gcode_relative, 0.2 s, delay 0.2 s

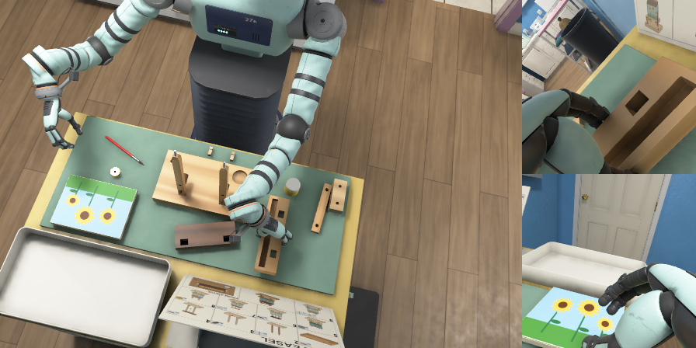R 514 -352 182, 19 59 -79, 98 -15 13, 33, tips 13 16 104, 20 62 105, 6 62 105. L 619 224 56, 0 0 -100, 0 -100 0, 54, tips 13 -6 105, 20 -73 106, 5 -73 105. Base. Camera 999 161 1312, -41 -1 -91, -21 97 9

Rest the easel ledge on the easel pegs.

T1 G91 G1 X0.0 Y0.0 Z0.0 A0.0 B0.0 C0.0 S33.9
T2 G91 G1 X1.6 Y-0.3 Z3.9 A0.1 B0.0 C-0.5 S40.0
